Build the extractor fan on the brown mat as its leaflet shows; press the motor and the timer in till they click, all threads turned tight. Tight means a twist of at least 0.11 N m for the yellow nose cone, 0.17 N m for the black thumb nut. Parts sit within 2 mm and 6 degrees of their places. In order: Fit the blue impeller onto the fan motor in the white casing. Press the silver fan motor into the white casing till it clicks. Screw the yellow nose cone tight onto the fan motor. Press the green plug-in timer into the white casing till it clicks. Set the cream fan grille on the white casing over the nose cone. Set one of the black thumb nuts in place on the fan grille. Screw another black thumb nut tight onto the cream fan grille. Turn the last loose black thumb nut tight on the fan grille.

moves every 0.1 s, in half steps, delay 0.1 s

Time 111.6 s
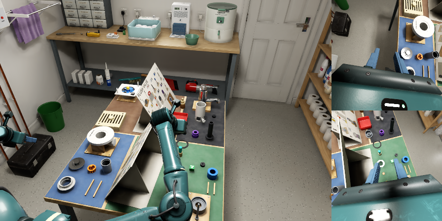C535 R520673445531576556594485468040e509651342 L349690458520575563595501469040e269670402

R534614511503502511500
R534614513503500511500
R536614513503500509500
R536612512503502509500
R532608512501502509500
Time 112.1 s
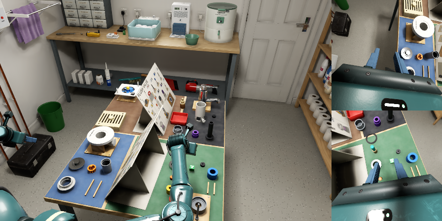C535 R530705449524578558594495467040e509662342 L349690458520575563595501469040e269670402

R527600515501500509500e490528524
R521582513502500507500
R515560511
R508538509
R502520507
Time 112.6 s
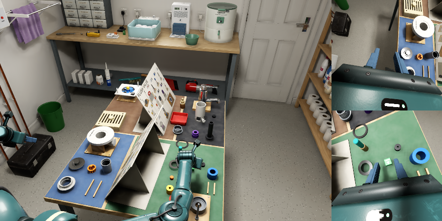C535 R535725452521579558594500466040e507668348 L349690458520575563595501469040e269670402

hold
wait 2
R500500500
R500502500
R503508505499494502500
R503516509499486502500
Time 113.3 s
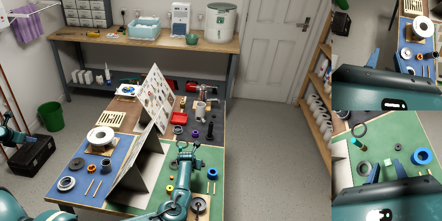C535 R535727452520579558594500467040e506669349 L349690458520575563595501469040e269670402

R504530514500482500500
R505538516500482500500
R505532512500490500500
R502522507
R501510503
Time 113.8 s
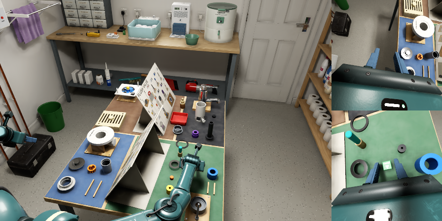C535 R536735456512579560598500479040e502674355 L349690458520575562595501469040e269670402

hold
hold
R499500502500500500460
hold
hold
hold
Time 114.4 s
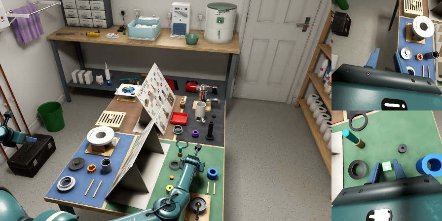C535 R536735456513579560598500479026e502675355 L349690458520575563595501469040e269670402

hold
hold
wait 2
R500492500
R500482500
R499466497
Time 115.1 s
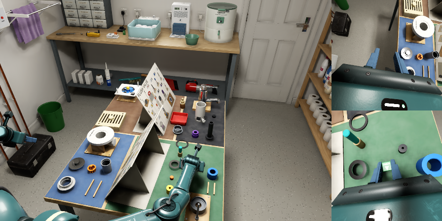C535 R536734456513579560598500479023e502674355 L349690458520575563595501469040e269670402

R495448496501500498500
R487426494499500496500
R480408491498500493500
R474396490499502491500
R470392488499502491500
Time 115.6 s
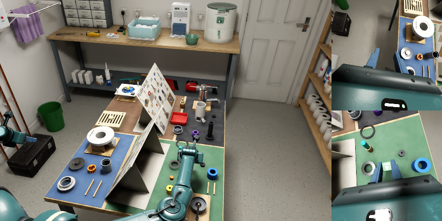C535 R533715455516579560598496479023e507664348 L349690458520575563595501469040e269670402

R467388485499502489500
R467388485499504489500
R466386487497504489500e501456492
R466386489497502489500
R466386487499502489500
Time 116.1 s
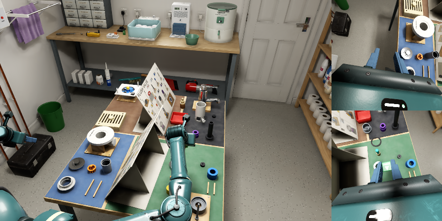C535 R524684451526577559596486476023e509653344 L349690458520575562595501469040e269671402

R464390487499502489500
R457398484498502493500
R447412481499500496500
R430436476500498500500
R413460470500498506500
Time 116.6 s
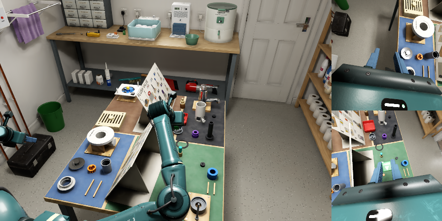C535 R511656446532575558594479475023e507644346 L349690458520575563595501469040e269671402

R398480465501496511500
R388496462501492515500e504494489
R386502462503492518500e504494489
R388502462505494516500e502496494
R400504466506494514500e498494499
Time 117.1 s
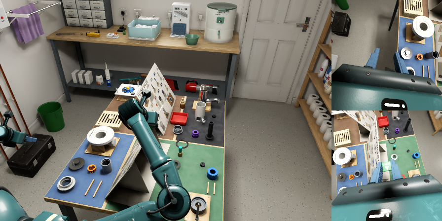C535 R482652435521576562597491479023e507642344 L349690458520575563595501469040e269670402

R416502473504494514500e499498504
R441502481503494511500e499500504
R464502488
R481502494
hold
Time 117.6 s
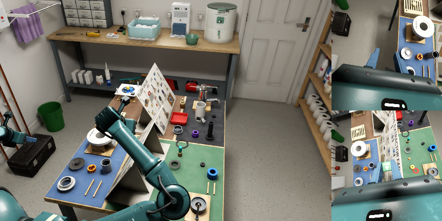C535 R465652429512575565598500483023e507641345 L349690458520575562595501469040e269670402

hold
hold
B500502500
B500507501
B501514502
B501520503
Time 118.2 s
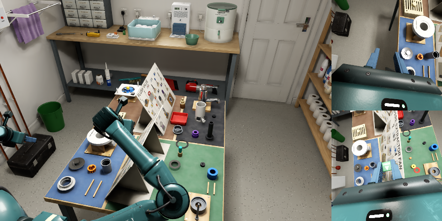C535 R463652430511575565599500483023e504641347 L347690459520575563595501469040e265670403

B502525503
B502530504
B502532504
B502533504
B502531504
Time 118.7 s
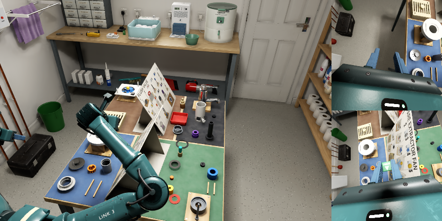C535 R446652436510575565599500484023e488641353 L330690463519575563595501470040e249670406

B501529504
B501525504
B501520503
R502500501 B501514502
B501507501
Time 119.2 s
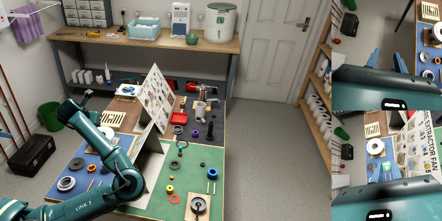C535 R431652441510575565599500486023e475641359 L314690467518575563596501471040e235670408

B500502499
B500502496
B500504493
B500507489
B500510486
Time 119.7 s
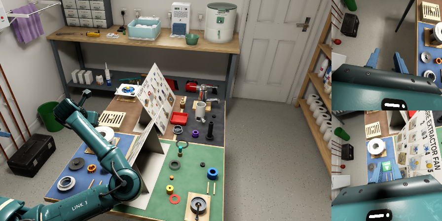C535 R431652441510575565599500484023e474641357 L314690468519575563595501470040e235670411

B500513482
B500515479
B500516476
B501518472
B501521468
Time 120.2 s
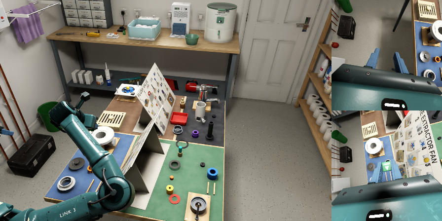C535 R431652435516575564597500476023e467641347 L318690471524575561593501463040e234670422

B501523466
B501525464
B501526461
B501528458
B501529455
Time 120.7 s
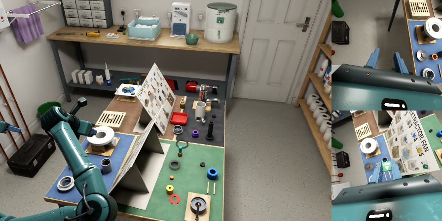C535 R432652426524575561593500463023e455641334 L325690478532575557587501450040e235670442

B501531453
B501533451
B502534448
B502535447
B502536446
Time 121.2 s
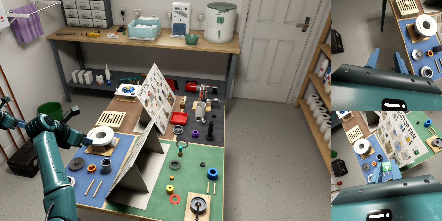C535 R431652413536575555584500446023e435641318 L336690485543575550575501434040e241670467

B502537444
B502538444
B502538443
B502539442
B502539441
